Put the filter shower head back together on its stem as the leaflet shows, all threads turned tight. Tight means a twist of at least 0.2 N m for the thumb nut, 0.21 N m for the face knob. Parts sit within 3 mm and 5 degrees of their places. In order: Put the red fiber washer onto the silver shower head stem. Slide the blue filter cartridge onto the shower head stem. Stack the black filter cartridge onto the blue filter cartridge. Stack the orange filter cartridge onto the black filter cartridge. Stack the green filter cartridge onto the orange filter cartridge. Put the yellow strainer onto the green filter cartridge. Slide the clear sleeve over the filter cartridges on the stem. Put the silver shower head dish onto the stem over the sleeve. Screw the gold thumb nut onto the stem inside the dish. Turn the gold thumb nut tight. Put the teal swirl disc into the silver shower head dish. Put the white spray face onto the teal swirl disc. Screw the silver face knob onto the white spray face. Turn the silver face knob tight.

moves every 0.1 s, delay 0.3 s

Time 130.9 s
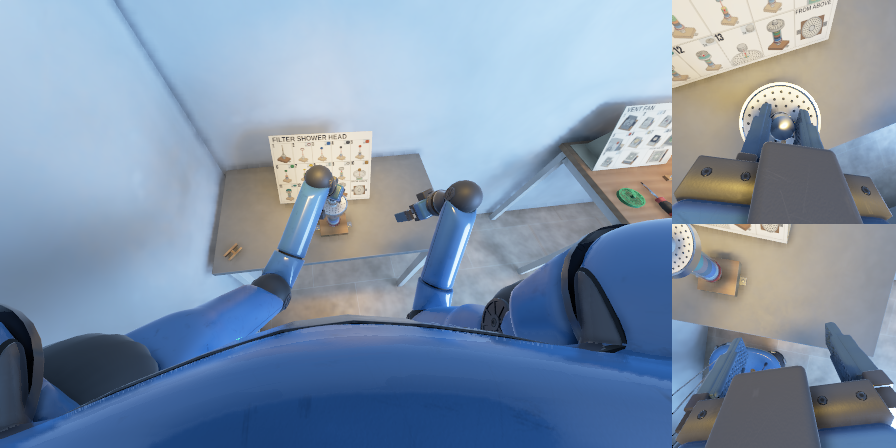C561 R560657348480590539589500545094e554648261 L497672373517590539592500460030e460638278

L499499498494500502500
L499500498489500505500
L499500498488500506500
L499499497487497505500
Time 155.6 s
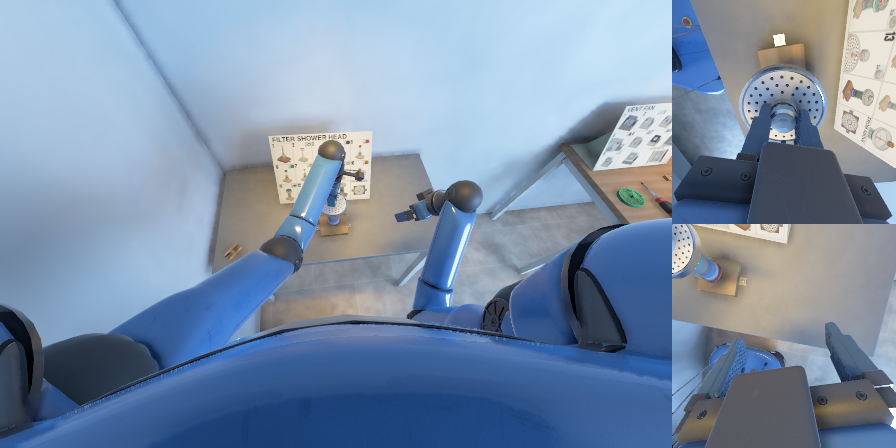C561 R560657348480590539589500545094e554648260 L496674370500600500542500591031e467624296

L500499498500558500500
L500499498500558500500
L500499498500558500500
L500499498500558501500
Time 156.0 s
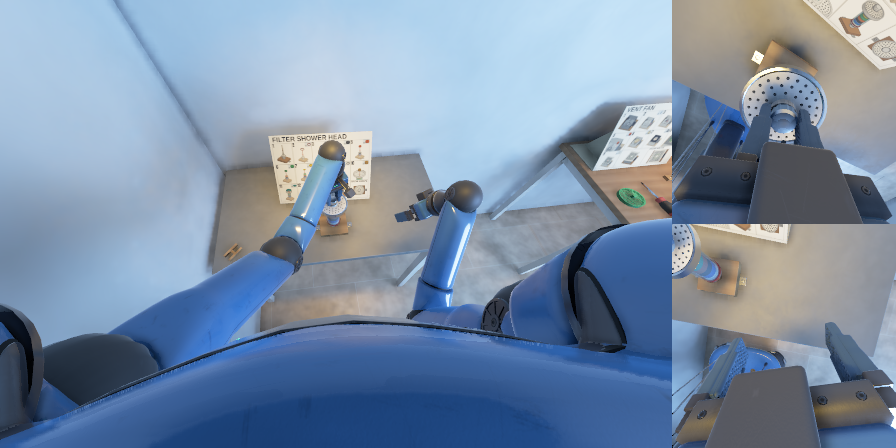C561 R560657348480590539589500545094e554648260 L496674370500600501597500525031e467624295

L499499498500558501500
L499499498499557501500
L499499498500557501500
L499500498500558501500
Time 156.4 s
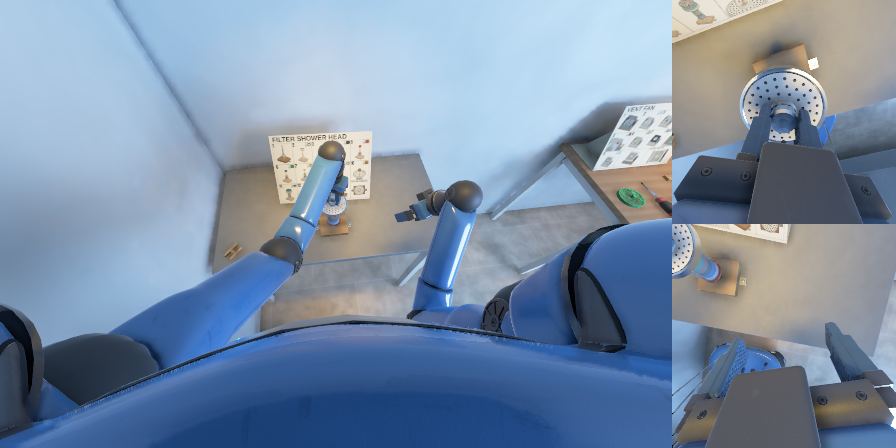C561 R560657348480590539589500545094e554648260 L496674370500600501581500441031e467624295

L499500498500558501500
L499500499500558501500
L499500499500558500500
L499500499500558500500
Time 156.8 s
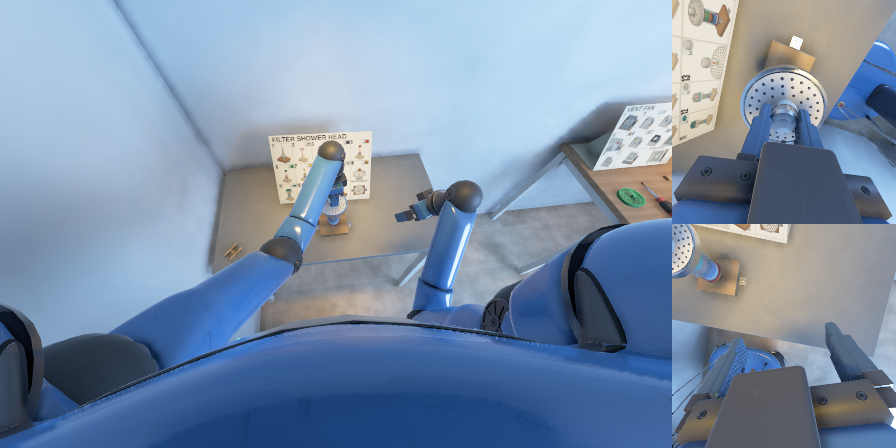C561 R560657348480590539589500545094e554648260 L496675370501600501507501400031e467624296

L499500499500558501500
L499500499500558501500
L499500499500558500500
L499500499500553500510
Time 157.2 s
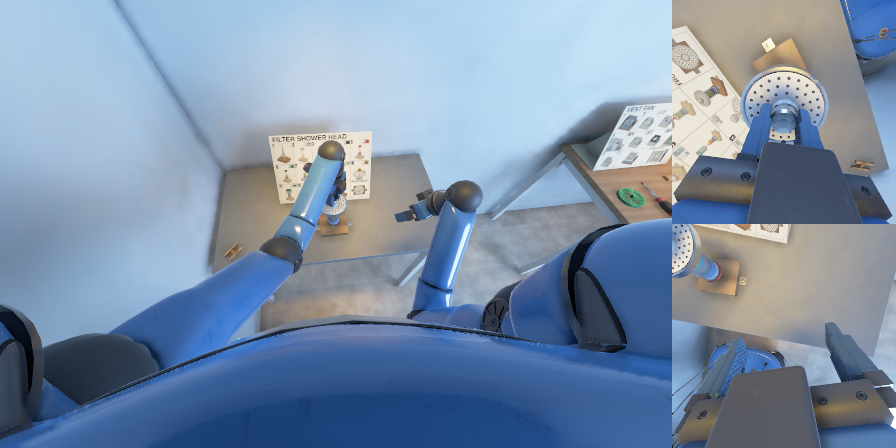C561 R560657348480590539589500545094e554648260 L496675370500600500420500440030e467624296

L499500500500533500500
L500500500500512500500
hold
L500499500
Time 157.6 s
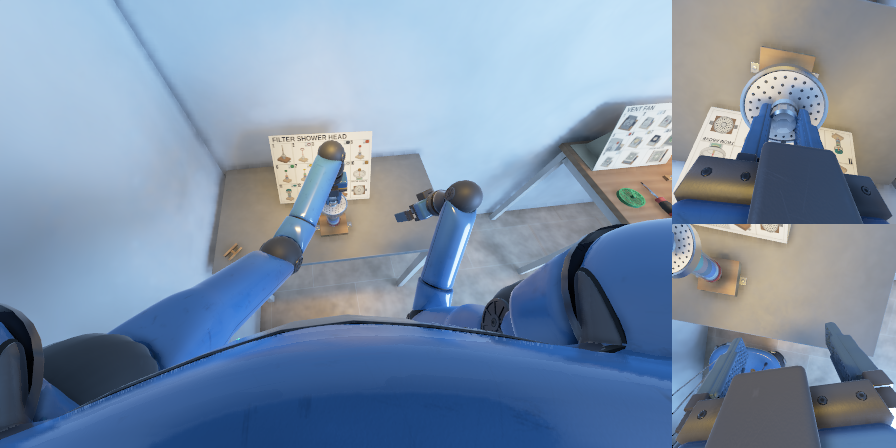C561 R560657348480590539589500545094e554648260 L496675370500600500400500508032e467624296

hold
hold
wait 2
L500500499500475500500
L500500499500451500500
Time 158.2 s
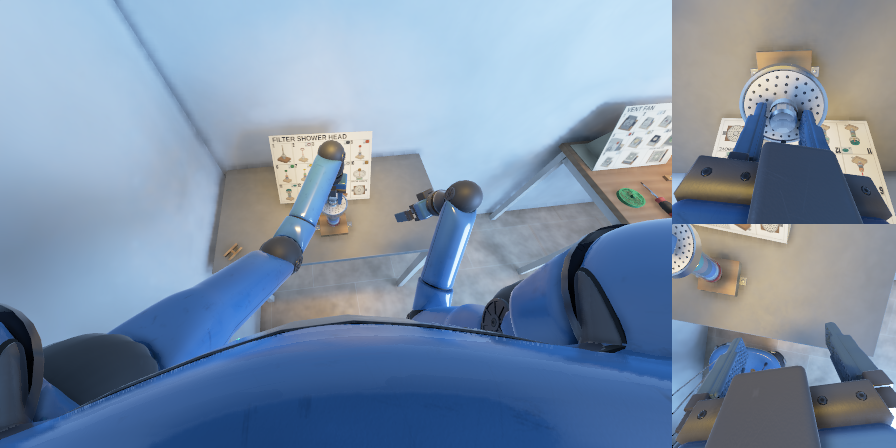C561 R560657348480590539589500545094e554648261 L496675370500600500400500510040e467624296

L500499500500443500500
L500499500500441500500
L500499500500441500500
L500500499500442500500
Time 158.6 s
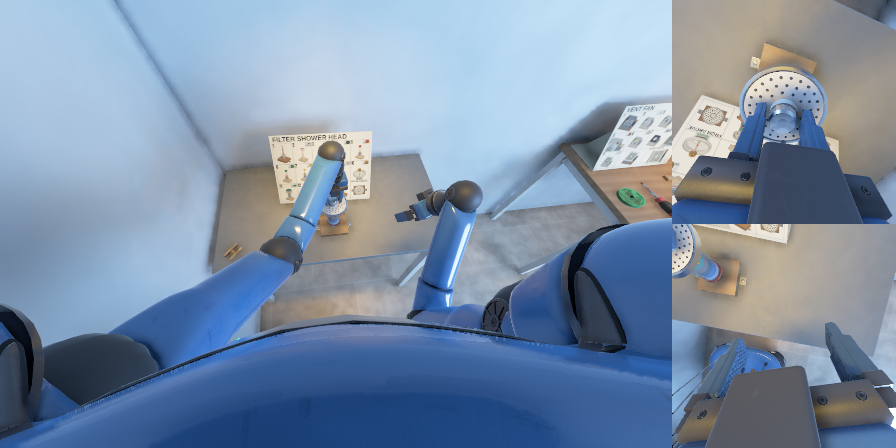C561 R560657348480590539589500545094e554648261 L496675370500600500412500453040e467624296

L500500500500442500500
L500500500500441500500
L500499500500441500500
L500499499500442500500
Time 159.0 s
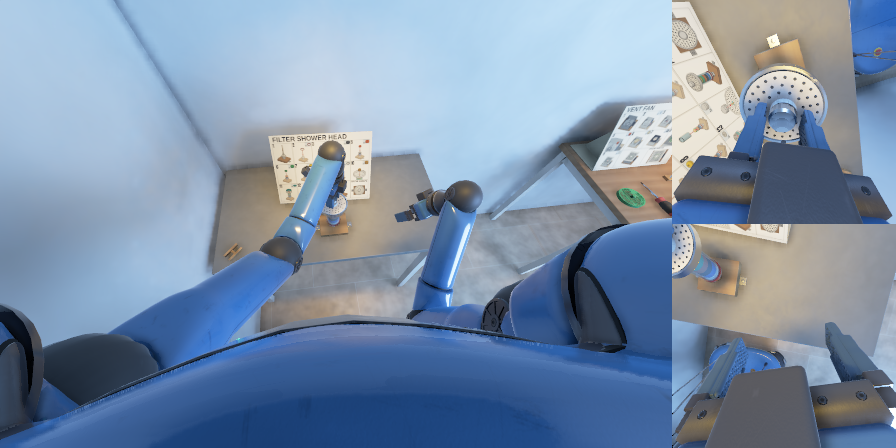C561 R560657348480590539589500545094e554648261 L496675370500600500481500402040e467624296

L500499500500442500500
L500500500500441500500
L500500500500441500500
L500500500500442500500
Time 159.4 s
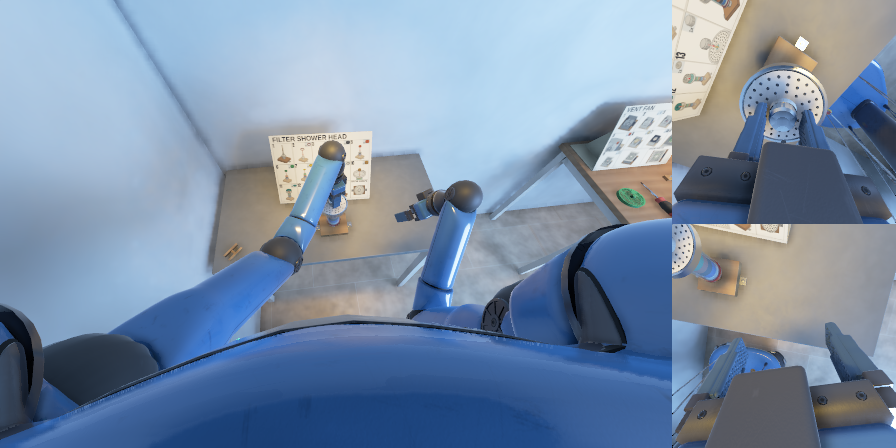C561 R560657348480590539589500545094e554648261 L496674370500600500565500424040e467624296

L500500500500442500500
L500500499500445500480
L500499499501466500500
L500499500501488500500
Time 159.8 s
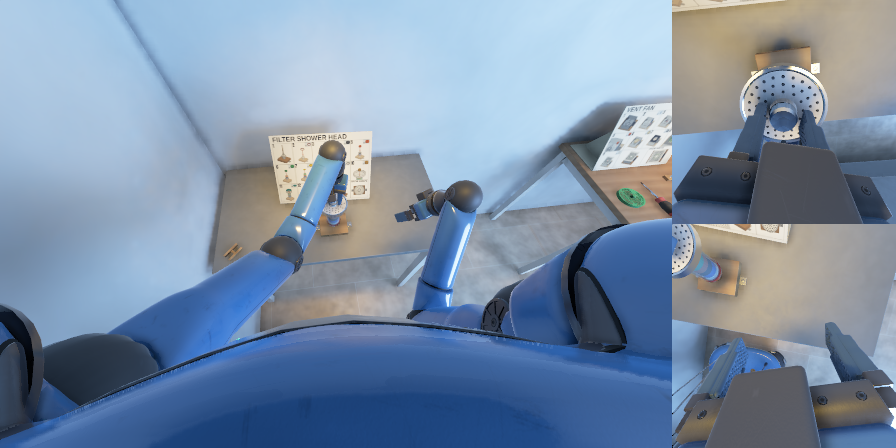C561 R560657348480590539589500545094e554648261 L496675370499600500600501503040e467623296

hold
L499500500
hold
hold
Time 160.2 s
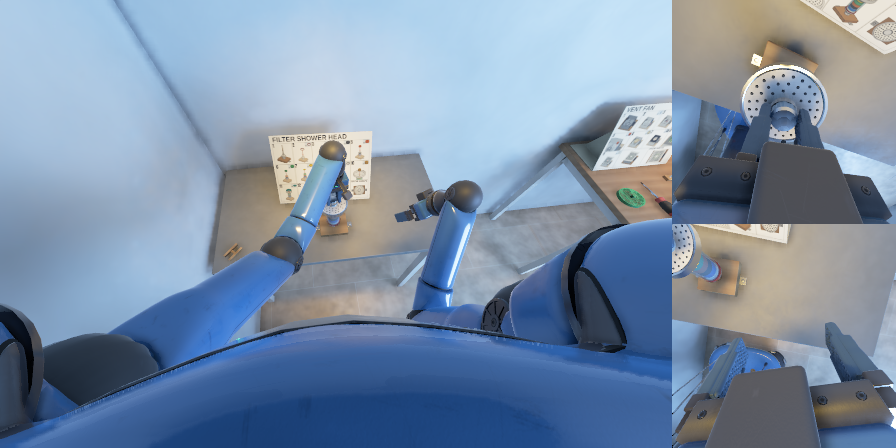C561 R560657348480590539589500545094e554648261 L496674370499600500594501533030e467624296

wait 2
L499500500500523500500
L499500500499547500500
L499500500499554500500
L500500500500555500500
L500500500500555500500
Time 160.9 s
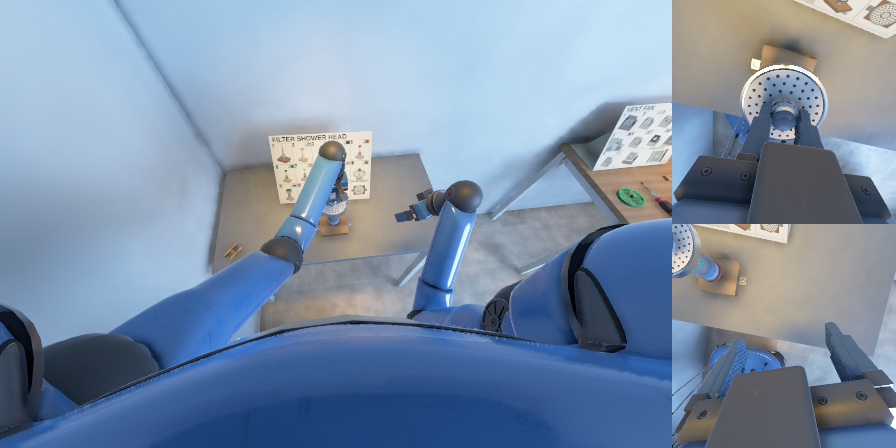C561 R560657348480590539589500545094e554648261 L496674370499600500600501499030e467624296

L500500500500555500500
L500500500500555500500
L501500500500555500500
L501500499500555500500
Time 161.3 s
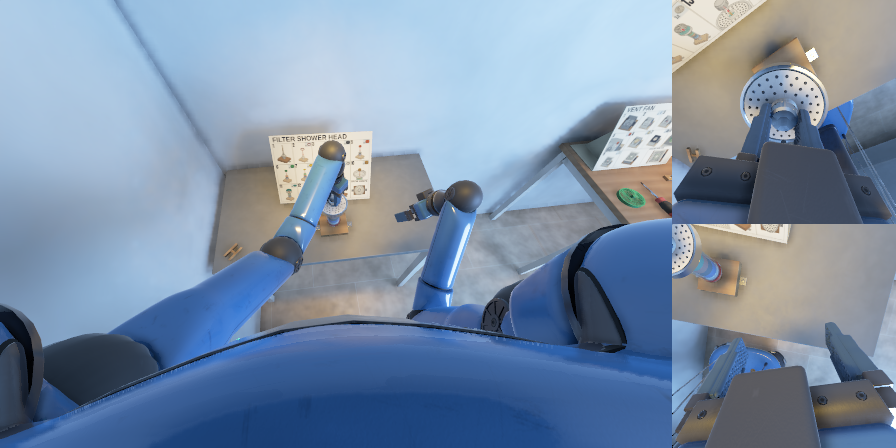C561 R560657348480590539589500545094e554648261 L496674370500600501558501419030e467624296

L501500499500556500500
L501500499500556500500
L501500498500555500500
L501499498500548500500
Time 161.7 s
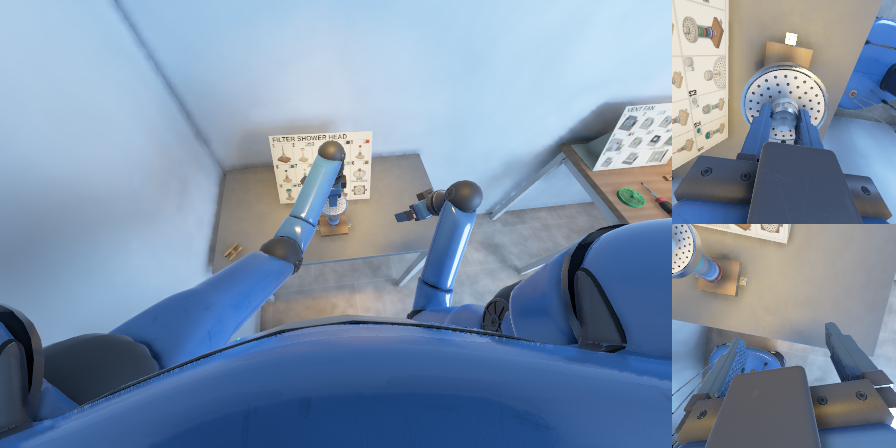C561 R560657348480590539589500545094e554648260 L496675370500600501479501402032e467624295

L501499498500541500500
L500499498500535500500
L500500498500528500500
L500500499500516500500
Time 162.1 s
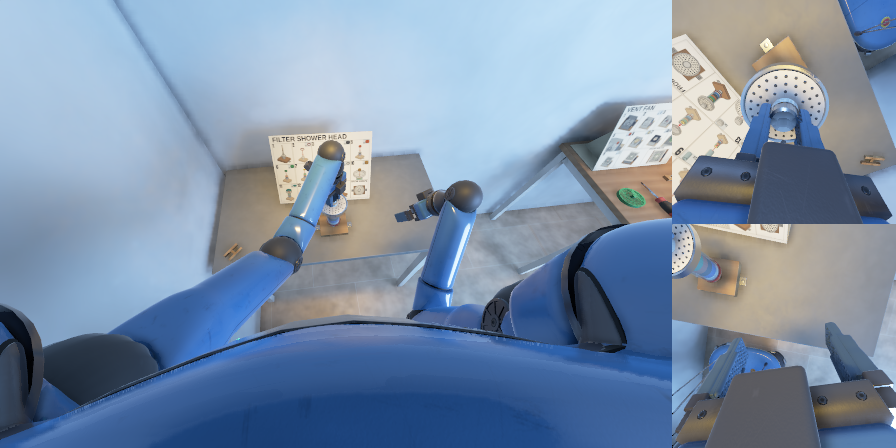C561 R560657348480590539589500545094e554648260 L496674370500600500426500432032e467624296

L500500499500506500500
hold
hold
L499500499500501500511
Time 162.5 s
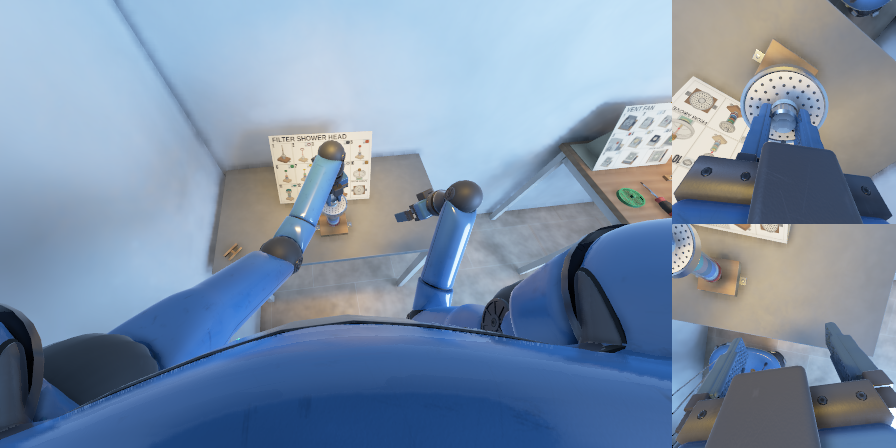C561 R560657348480590539589500545094e554648260 L496674370500600500412501453030e467624296

hold
hold
hold
hold
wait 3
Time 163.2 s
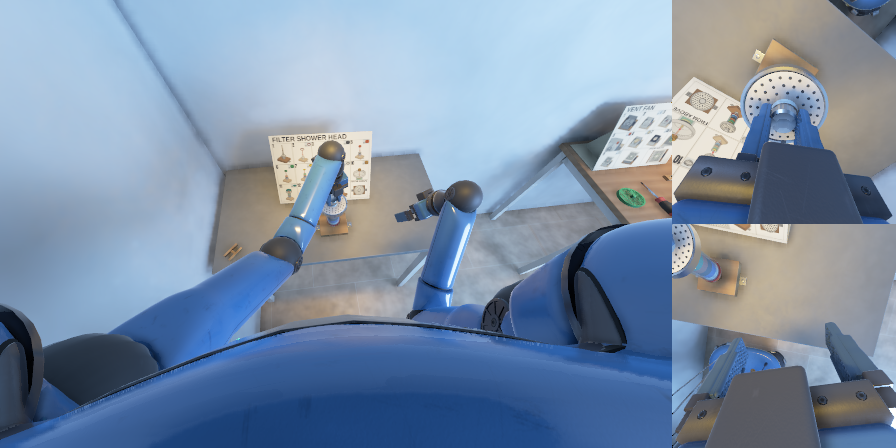C561 R560657348480590539589500545094e554648260 L496675370500600500411500454041e467624296

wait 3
L499488499
L497478498500499500500
L492481494500492498500
L486490490500484496500
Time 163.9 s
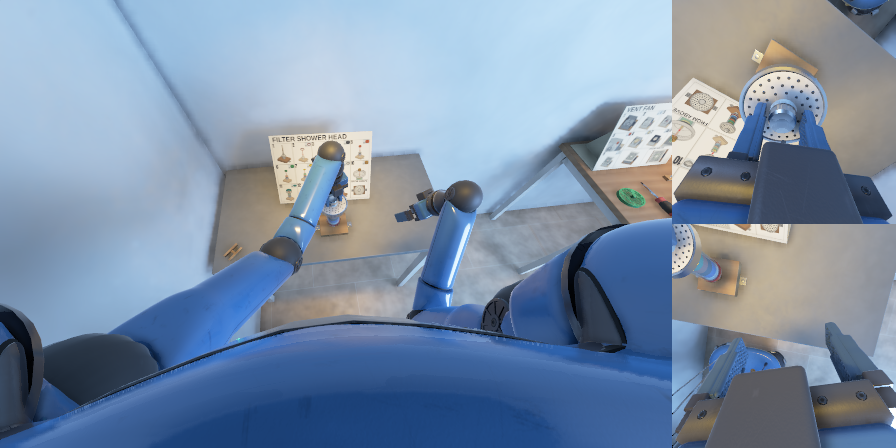C561 R560657348480590539589500545094e554648260 L496674370500600500411500454041e467624296

L480497486500477495500
L477500484501472493500
L475502483501470493500
L475502483500469493500
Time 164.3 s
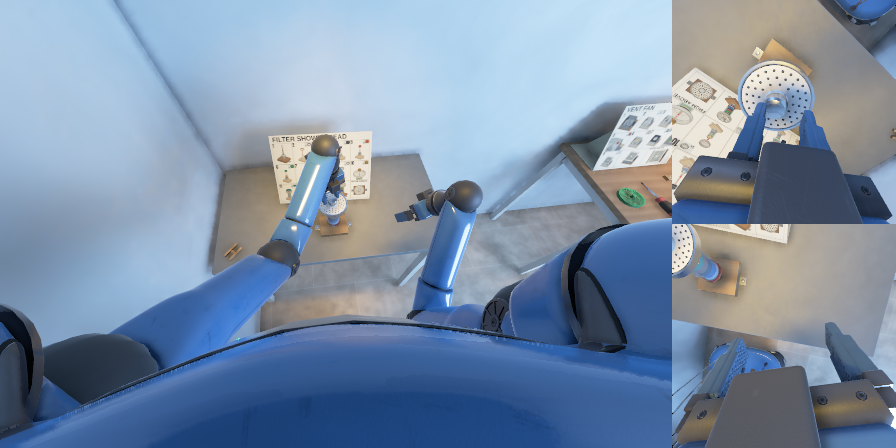C561 R560657348480590539589500545094e553648261 L491667367504600501420504440041e462629292

L476501483500469492500
L476501484501470492500
L475501484501470493500
L474501484501469493500
